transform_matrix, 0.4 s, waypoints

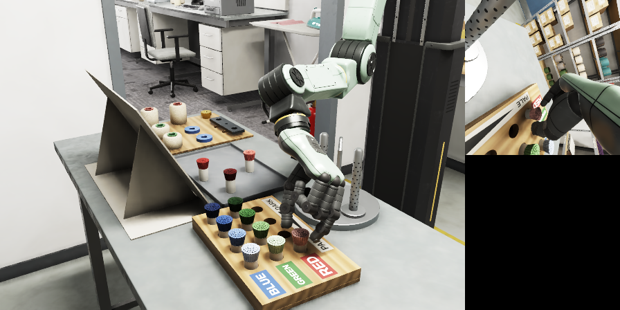R 651 285 77, 46 8 -88, -13 99 2, 26, tips 20 24 149, 20 86 151, 8 53 83, -13 49 74. Camera 1148 751 504, -55 -74 -40, -79 61 -2
matrix: -0.879 -0.127 0.460 0.651 -0.104 0.992 0.077 0.285 -0.466 0.020 -0.884 0.077; gripper: 0.026; thumb: 0.020 0.024 0.149; index: 0.020 0.086 0.151; middle: 0.008 0.053 0.083; ring: -0.013 0.049 0.074

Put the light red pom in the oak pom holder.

matrix: -0.888 -0.037 0.458 0.585 -0.021 0.999 0.040 0.150 -0.459 0.026 -0.888 0.103; gripper: 0.027; thumb: 0.020 0.025 0.149; index: 0.019 0.088 0.150; middle: 0.008 0.053 0.090; ring: -0.013 0.048 0.079
